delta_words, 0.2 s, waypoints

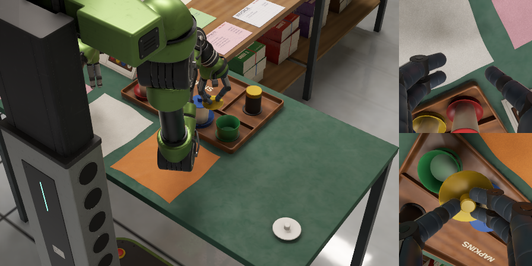R 37 1234 1519, 0 100 -1, -99 0 -13, 8, tips 0 -13 144, 12 13 146, -12 12 146. L -368 1265 1661, -1 100 0, -29 0 96, 44, tips 0 31 146, 12 -30 147, -12 -30 147. Base. Camera 2168, 0 67 74, 100 1 0

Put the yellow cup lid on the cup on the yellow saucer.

R left 44 up 1 away 45 ccw 3 close 8t500506498i500495498m500496498 L tipaway 0 open 1t500500500i500500500m500500500 B500500500
